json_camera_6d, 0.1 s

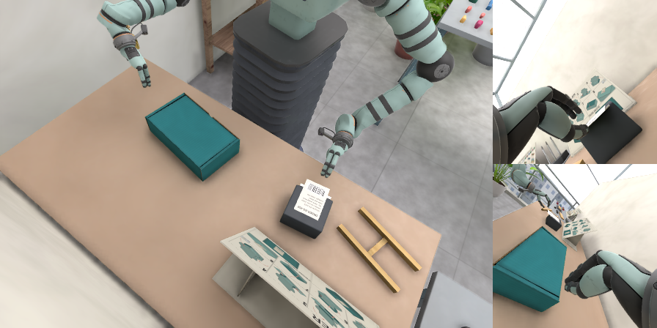R -322 -261 910, 7 69 72, 51 59 -62, 0, tips 12 34 104, 18 42 105, 3 41 105. L 243 27 875, -41 91 8, 21 0 98, 22, tips 13 -22 104, 17 -57 105, 3 -57 105. Base. Camera 1645, 6 -51 -86
{"right": {"position": [-0.322, -0.261, 0.910], "rotation": [0.858, -0.410, 0.310, 0.509, 0.594, -0.623], "gripper": 0.000, "thumb": [0.012, 0.034, 0.104], "index": [0.018, 0.042, 0.105], "middle": [0.003, 0.041, 0.105]}, "left": {"position": [0.243, 0.027, 0.875], "rotation": [-0.888, -0.419, 0.187, 0.205, 0.002, 0.979], "gripper": 0.022, "thumb": [0.013, -0.022, 0.104], "index": [0.017, -0.057, 0.105], "middle": [0.003, -0.057, 0.105]}, "base": [0.000, 0.000, 0.000]}

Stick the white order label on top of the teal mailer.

{"right": {"position": [-0.323, -0.261, 0.910], "rotation": [0.858, -0.410, 0.309, 0.509, 0.594, -0.623], "gripper": 0.000, "thumb": [0.014, 0.039, 0.104], "index": [0.017, 0.039, 0.104], "middle": [0.003, 0.040, 0.105]}, "left": {"position": [0.230, 0.053, 0.877], "rotation": [-0.888, -0.421, 0.185, 0.177, 0.059, 0.983], "gripper": 0.021, "thumb": [0.013, -0.022, 0.105], "index": [0.017, -0.056, 0.106], "middle": [0.003, -0.057, 0.105]}, "base": [0.000, 0.000, 0.000]}
